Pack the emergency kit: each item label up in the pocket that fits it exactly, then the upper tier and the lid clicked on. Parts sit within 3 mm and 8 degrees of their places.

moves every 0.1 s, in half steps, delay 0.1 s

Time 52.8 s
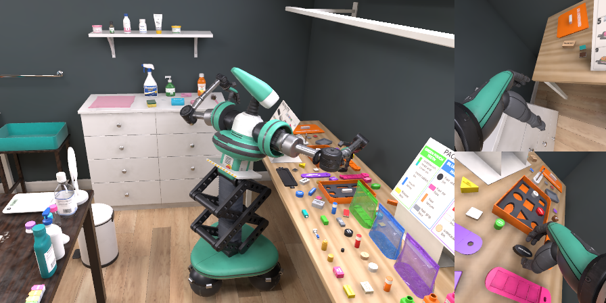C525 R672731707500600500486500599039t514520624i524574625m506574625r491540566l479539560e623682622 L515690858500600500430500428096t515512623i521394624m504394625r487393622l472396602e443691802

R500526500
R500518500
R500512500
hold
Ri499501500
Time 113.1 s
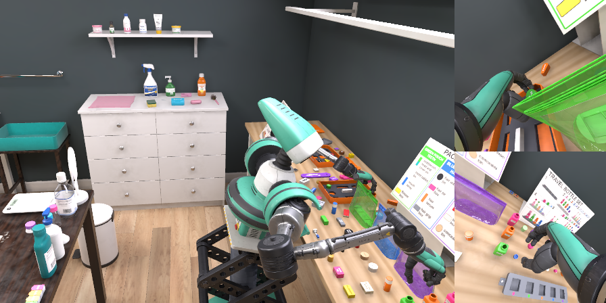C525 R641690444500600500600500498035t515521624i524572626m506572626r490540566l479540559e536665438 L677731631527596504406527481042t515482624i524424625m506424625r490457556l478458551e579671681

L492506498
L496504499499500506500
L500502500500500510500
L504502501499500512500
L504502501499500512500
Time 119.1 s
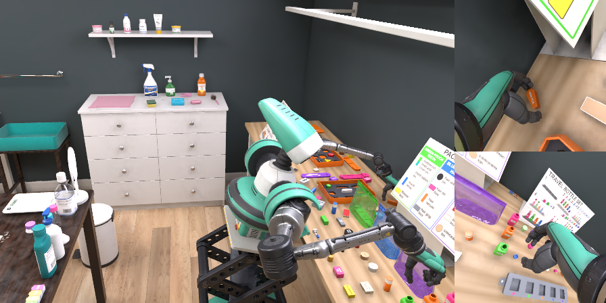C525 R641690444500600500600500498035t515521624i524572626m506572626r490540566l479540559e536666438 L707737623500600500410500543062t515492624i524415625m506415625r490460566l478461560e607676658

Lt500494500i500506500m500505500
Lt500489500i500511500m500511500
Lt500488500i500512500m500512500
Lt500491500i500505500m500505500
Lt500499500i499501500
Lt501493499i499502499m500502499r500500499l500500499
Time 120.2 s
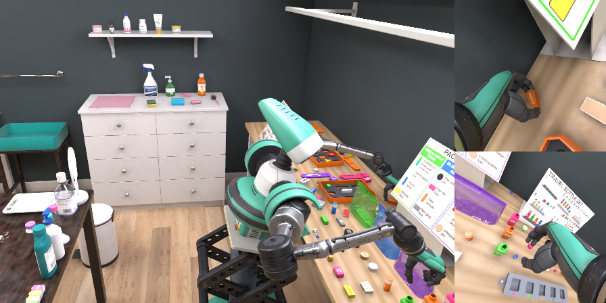C525 R641690444500600500600500498035t515521624i524572626m506572626r490540566l479540559e536666438 L707736623500600500410500543043t515483624i524425625m506424625r490460563l479461557e607676658

L495422505500496498500t500486498r500500497
L478418522501490496500r500500497l500500498e468452529
L454428547502480492500e441452558
L429450573501468486500r500499497l500500498e408462585
L412474592500460482500e387482592
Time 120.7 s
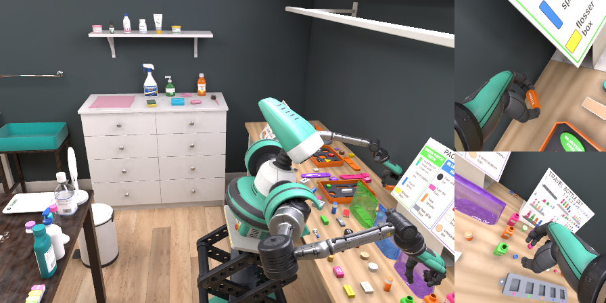C525 R641690444500600500600500498035t515521624i524572626m506572626r490540566l479540559e536665438 L702718629505600501406504534043t515483624i524426625m506424625r491460559l479460553e601667665

L405492596499456479500
L406500593499456479500t501485498i499507499r499499499l500499499
L414508584498462483500
L429512573497468485500
L448520555498476489500r500498499l500499499
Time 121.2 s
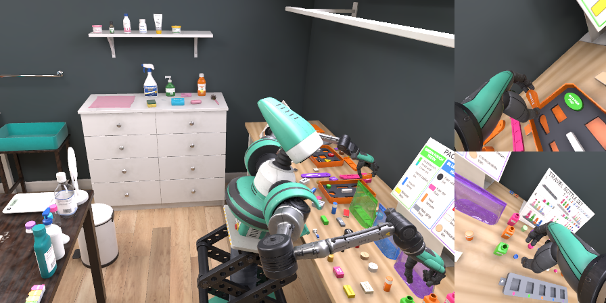C525 R641690444500600500600500498035t515521624i524572626m506572626r490540566l479540559e536665438 L680717651521598504402522500043t515483624i524426626m506424625r490459557l479459552e571668684

L464528537498484493500
L481534520499490498500
L494532509
L500524502
hold
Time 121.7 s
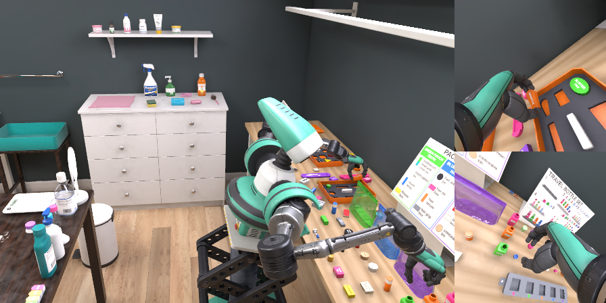C525 R641690444500600500600500498035t515521624i524572626m506572626r490540566l479540559e536665437 L673723658526597506404526489043t515483624i524426626m506424625r490457556l478458551e560674688

hold
hold
L499506498500502500500
L499512496500504500500
L501520496500506500500
L500522498500506500500
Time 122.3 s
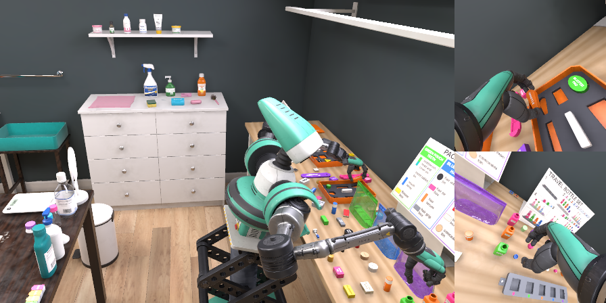C525 R641690444500600500600500498035t515521624i524572626m506572626r490540566l479540559e536665438 L673725657525597506404526490043t515483624i524426626m506424625r490457556l478458551e560675688

L500524498
L500520500
L500518500
L498514500
L492510498
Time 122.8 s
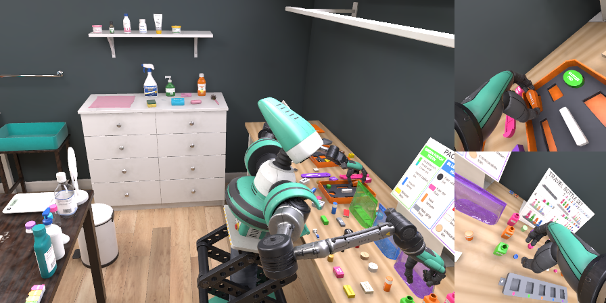C525 R641690444500600500600500498035t515521624i524572626m506572626r490540566l479540559e536665438 L673731657525597505404526492043t515483624i524426626m506424625r490457556l478458551e561676688

L488506497
L492504500499500504500
L500504502496500509500
L503504503495500513500
L504504501495500511500
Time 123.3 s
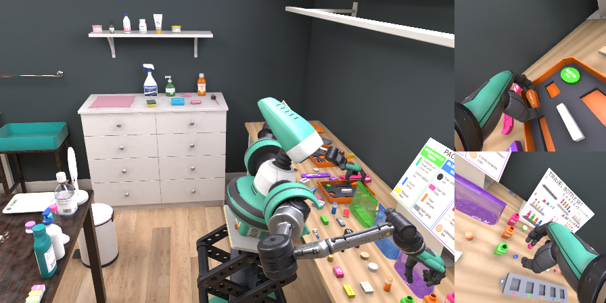C525 R641690444500600500600500498035t515521624i524572626m506572626r490540566l479540559e536665438 L672733657523597504403523492043t515483624i524425626m506424625r490457556l478458551e561676688

L502504500496500507500
hold
hold
hold
Lt500493499i500504499m500504499
Lt500499500i500500501m500501500
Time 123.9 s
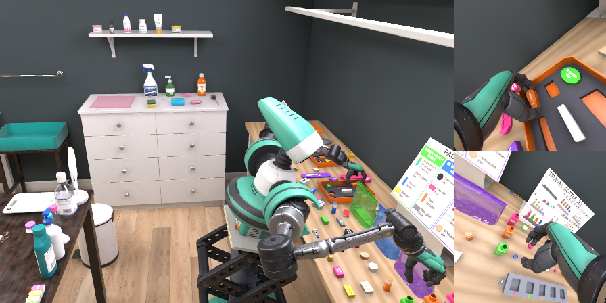C525 R641690444500600500600500498035t515521624i524572626m506572626r490540566l479540559e536665438 L672733657517599501402517492043t515483624i524425626m506424625r490457556l478458551e563675687

Lt500501500i500499500m500499500
Lt500502500i500498500m500499500
Lt500503500i500498499m500498500
Lt500504500i500498500m500498500
Lt500507500i499496500m500496500
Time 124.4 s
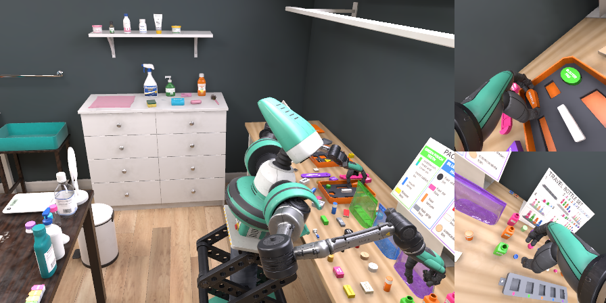C525 R641690444500600500600500498035t515521624i524572626m506572626r490540566l479540559e536665438 L672733657517599501402517492047t515483624i525422626m506420625r490457556l478458551e563675687

Lt500508500i499497500
Lt500508500m500499500
Lt500508500m500501500
L500490500
L500470500e493488502
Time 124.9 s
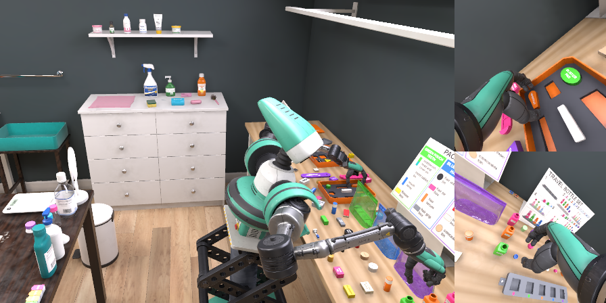C525 R641690444500600500600500498035t515521624i524572626m506572626r490540566l479540559e536665438 L672733657517599501402517492054t515488624i524419626m506418625r490457556l478458551e563675687

L497442495t500502500i500499500r500501501l500501501e494484501
L493420486500496500500t500497500r500501502e494482501
L482412463499488504500t500496500r500502506l500501504e502480499
L470414429496478507500t500496500r500501504l500501503e518470492
L458424401496472509500i500501500r500501507l501501506e537460484
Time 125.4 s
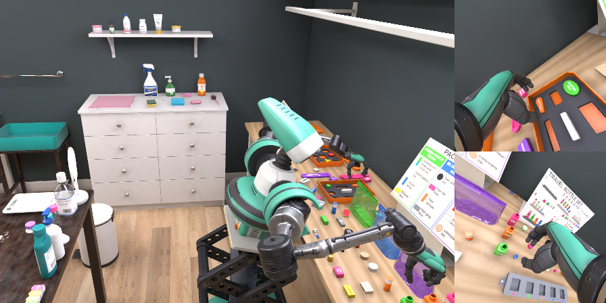C525 R641690444500600500600500498035t515521624i524572626m506572626r490540566l479540559e536665438 L670717652516599501402516486056t515490624i524418626m506419625r490459560l478460553e562672687

L451432385495466511500r500501505e553450478
L446440380495464511500l501501504e566444466
L447444378495464511500t500499500r500500502l500500502e575432452
L450450383497466512500e578428441
L454450392497468512500l500500501e574430433
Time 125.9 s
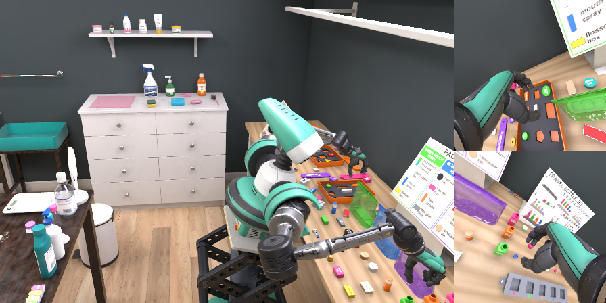C525 R641691444500600500600500498035t515521624i524572626m506572626r490540566l479540559e536666438 L659702627509600500409508460054t515488624i524419626m506419625r490460565l479461559e575659681

L459460406498472510500e563440433
L467466422498476508500
L475476443499482506500
L483484461499488506500
L489490477499494504500
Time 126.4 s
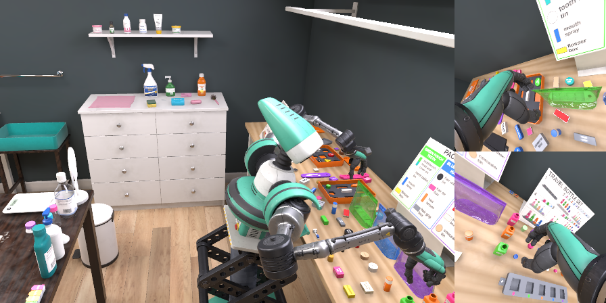C525 R641690444500600500600500498035t515521624i524572626m506572626r490540566l479540559e536665438 L649692604502600500420501440054t515488624i524419626m506419625r490459566l479461560e589645666

hold
L499498498
hold
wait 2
B498504500
B495511500
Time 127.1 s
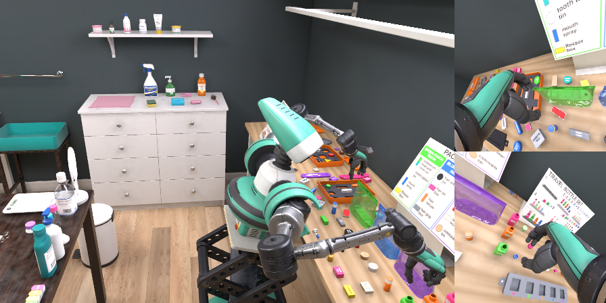C525 R641690444500600500600500498035t515521624i524572626m506572626r490540566l479540559e536665438 L648691602500600500421500438054t515488624i524419626m506419625r490459566l479461560e591644663

B491521500
B488529501
B484537501
B481542501
B479548501
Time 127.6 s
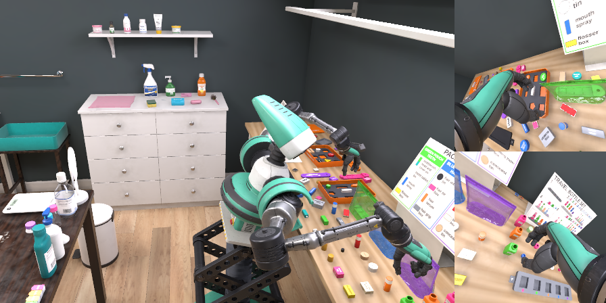C525 R636690455500600500600500498035t515521624i524572626m506572626r490540566l479540559e530665448 L642691613500600500421500438054t515488624i524419626m506419625r490459566l479461560e584644674

B478552502
B476556501
B475557501
B475557501
B477555502
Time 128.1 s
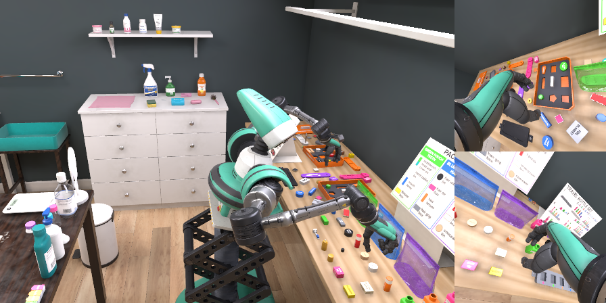C525 R623691477500600500600500499035t515521624i524572626m506572626r490540566l479540559e516665473 L629691635500600500422500438054t515488624i524419626m506419625r490459566l479461560e569644699

B478552501
B480547501
B481542501
B484535501
B488528501
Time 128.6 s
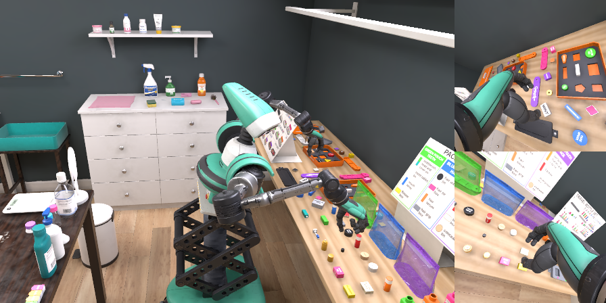C525 R608690505500600500600500499035t515521624i524572626m506572626r490540566l479540559e503665497 L613691663500600500422500437054t515488624i524419626m506419625r490459566l479461560e555644723

B492519501
B496510500
hold
hold
hold
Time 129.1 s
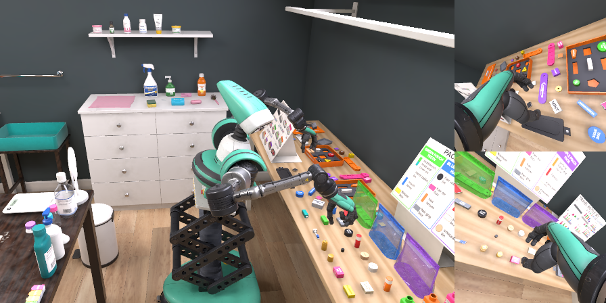C525 R603690513500600500600500499035t515521624i524572626m506572626r490540566l479540559e498665505 L608691671500600499422500437054t515488624i524419626m506419625r490459566l479461560e550644731

hold
L499502504
L500518502
L500540500
L502568500
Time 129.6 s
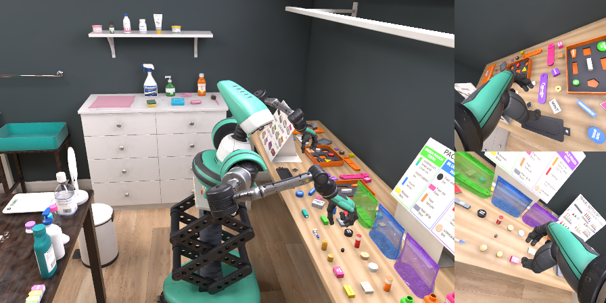C525 R603690513500600500600500499035t515521624i524572626m506572626r490540566l479540559e498665505 L608692671500600500422500437054t515488624i524419626m506419625r490459566l479461560e550644732

L503590503500498500500
L501598504e518532502
L501596502e516526500
L500580500
L500564500
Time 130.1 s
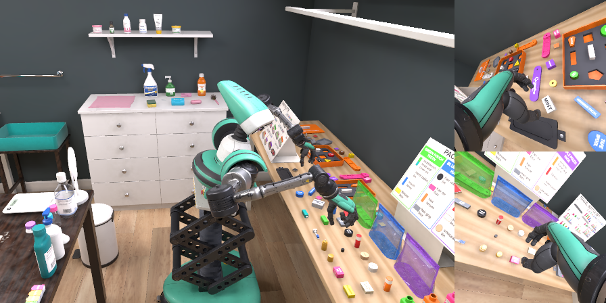C525 R604690513500600500600500499035t515521624i524572626m506572626r490540566l479540559e498665505 L609714671500600500423500437054t515488624i524419626m506419625r490459566l479461560e555652732

L500546502
L500532502
L500514500
hold
hold
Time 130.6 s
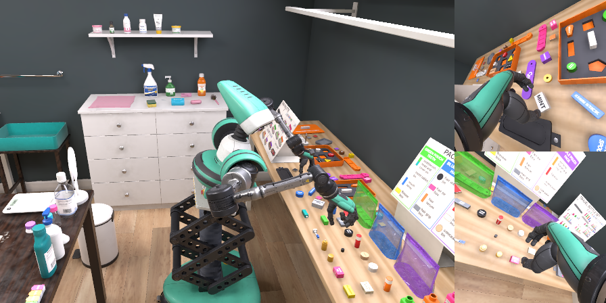C525 R604690513500600500600500499035t515521624i524572626m506572626r490540566l479540559e498665505 L609725671500600500422500437054t515488624i524419626m506419625r490459566l479461560e557656732

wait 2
L500508502t500503500i500497500m500497500
L501520502t500505500i500494500m500495500
L501534502500498500500t500505500
L503540503
L501542502e510512494
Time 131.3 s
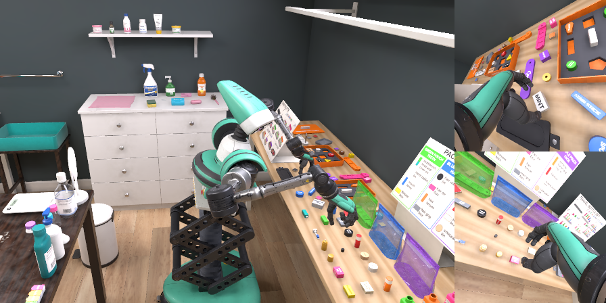C525 R604690513500600500600500499035t515521624i524572626m506572626r490540566l479540559e498665505 L609728672500600500423500436062t515491624i524414626m506415625r490459566l479461560e558658732

L500538502
L500530500
L500526500
L500518500
L500512500
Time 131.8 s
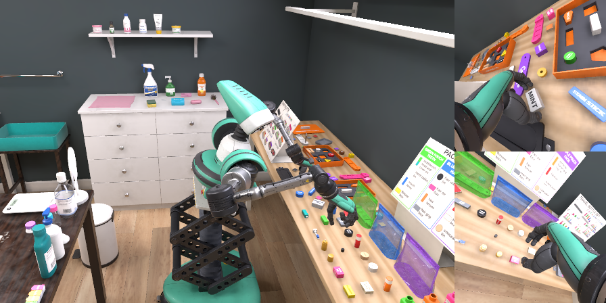C525 R604690513500600500600500499035t515521624i524572626m506572626r490540566l479540559e498665505 L609737672500600500423500436064t515493624i524413626m506414625r490459566l479461560e560661731

hold
L500504500m501499500
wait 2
L500496500
L500488500m500499501
hold
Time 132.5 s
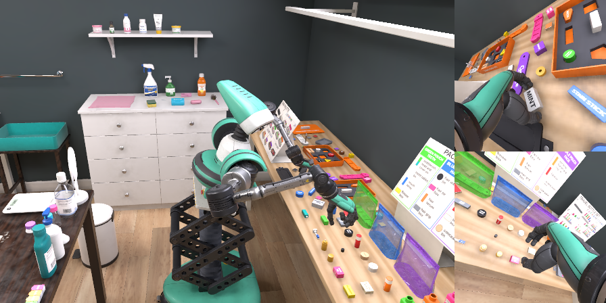C525 R603690513500600500600500499035t515521624i524572626m506572626r490540566l479540559e498665505 L609738672500600500423500436064t515493624i524413626m507413625r490459566l479461560e560662731

L500492500
hold
hold
hold
Lt500493501i500505500m500506500
Lt500488501i500511500m500511500
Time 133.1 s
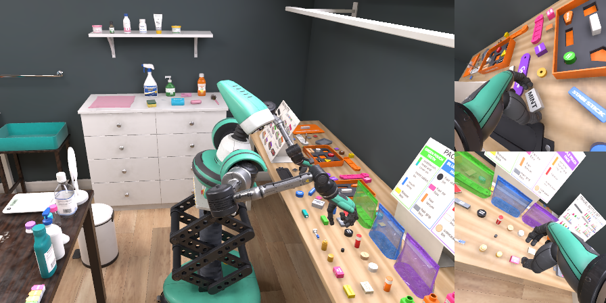C525 R604690513500600500600500499035t515521624i524572626m506572626r490540566l479540559e498665505 L610737672500600500423500436065t515493624i524413626m506413626r490459566l479461560e560661731

Lt500488500i500511500m500512499
Lt500499500i500501500m500501500
Lt501495499i500500499m500501499r500500499l500500499
Lt501489498i499503499m500503498r500500497l501500497
Lt501486498i499506499m500506498
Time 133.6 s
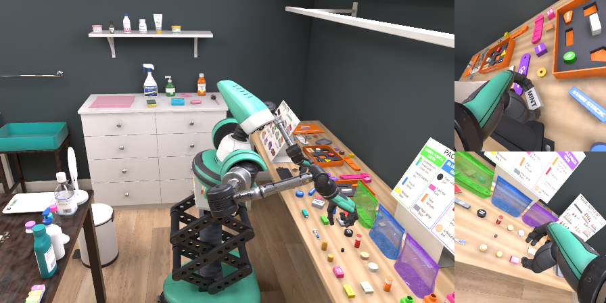C525 R604690513500600500600500499035t515521624i524572626m506572626r490540566l479540559e498665505 L610737672500600500423500436050t515486625i524421626m506421626r490459566l479461560e560661731

Lt500489499m500506499r500500497
L500488500t500487498i500509500m500509499r500500497l501500498
L500466500l500500498
Re502500500 L500442498t501486498r500500497l500500498e487472503
L503424495500502500500r500500497l500500498e486466499
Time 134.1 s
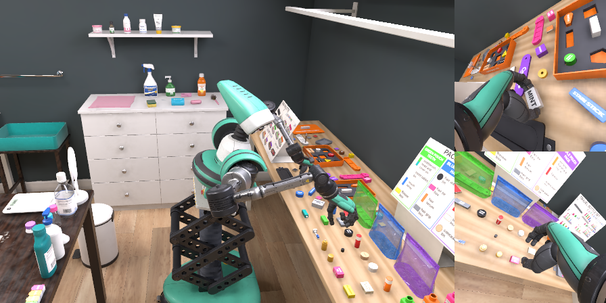C525 R604690513500600500600500499035t515521624i524572626m506572626r490540566l479540559e498665505 L610734672500600500423500436047t515484624i524422626m507422625r490460561l479461555e559660731

L523420481498508501500e494468490
L549432458495518503500i499507499r500499497l500499498e510474476
L577452434491526504500
L594474418488532505500
L604490410486534505500r499499499l500499499
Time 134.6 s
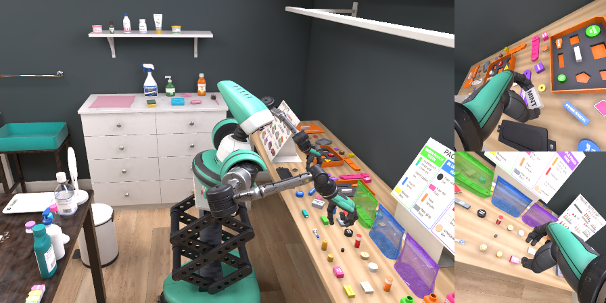C525 R603690513500600500600500499035t515521624i524572626m506572626r490540566l479540559e498665505 L619717664498600497417497445047t515484624i524422626m507422625r491459558l479460553e560653727

L606498408485536503500e548520436
L606500410484536500500e545522431
L601502413484534498500r500499499l500499499
L590506423486530499500
L577512434488526497500
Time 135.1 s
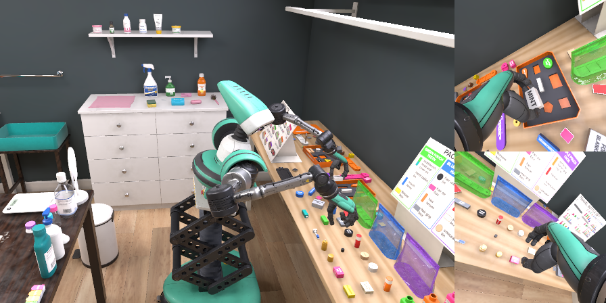C525 R604690513500600500600500499035t515521624i524572626m506572626r490540566l479540559e498665505 L645716642492599486404488473047t515484624i524422626m507422625r490458557l478459551e573659709

L559520450490518498500
L539528468493512496500
L521532482
L508532494499502498500
L500526498
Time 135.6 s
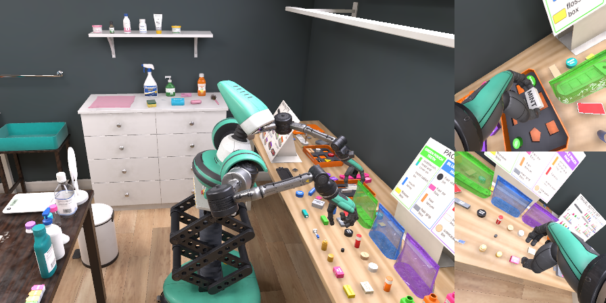C525 R604690512500600500600500499035t515521624i524572626m506572626r490540566l479540559e498665505 L658721630490598481401487489047t515484624i524422626m507422625r490458556l478458551e578667698

L500512502
hold
hold
hold
L500506500498500500500
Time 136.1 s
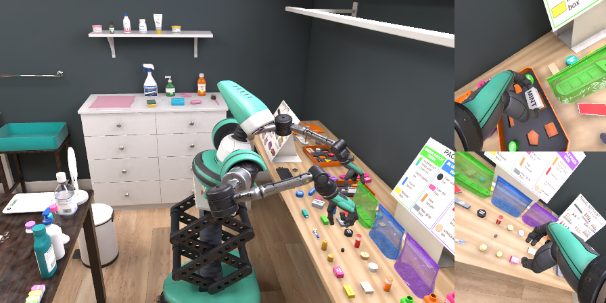C525 R604690513500600500600500499035t515521624i524572626m506572626r490540566l479540559e498665505 L658724630490598481401488489047t515484624i524422626m507422625r490458556l478458551e579668698

L500512500496500499500
L500520502
L502522500498500500500e497502503
L500522500498500500500e500504500
L500520500
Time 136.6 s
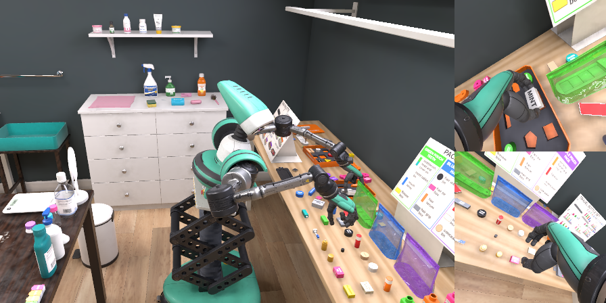C525 R604690513500600500600500499035t515521624i524572626m506572626r490540566l479540559e498665505 L658729630490597479401488489047t515484624i524422626m507422625r490458556l478458551e579670698

L500518500
L500516500
L501510502
L503506505502500499500
L501504502510500494500
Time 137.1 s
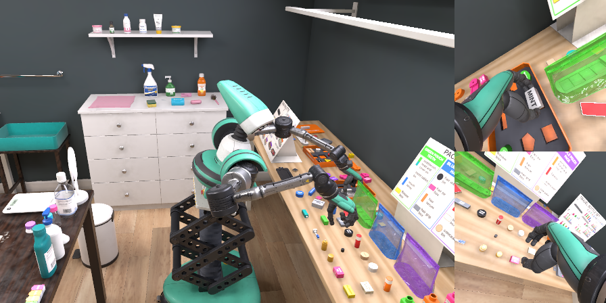C525 R604690513500600500600500499035t515521624i524572626m506572626r490540566l479540559e498665505 L659733630491597478401488489047t515484624i524422626m507422625r490458556l478458551e579672698

L497504495521500489500
L494506490528500486500
L494506490526500486500
L497504495516500492500
hold
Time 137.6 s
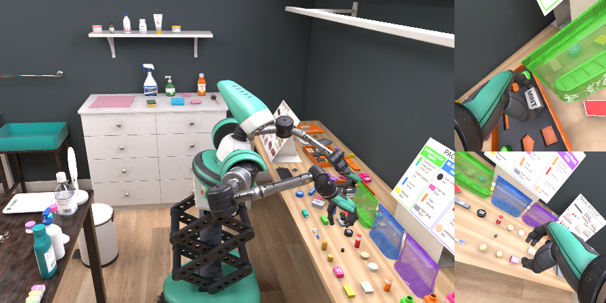C525 R604690512500600500600500499035t515521624i524572626m506572626r490540566l479540559e498665505 L658734630500600496401500488047t515484624i524422626m507422625r490458556l478458551e579670694

hold
hold
hold
Lt500492499i500503499m499504499
Lt499500500i500501500m500501500
Lt500501500i500499500m500499500
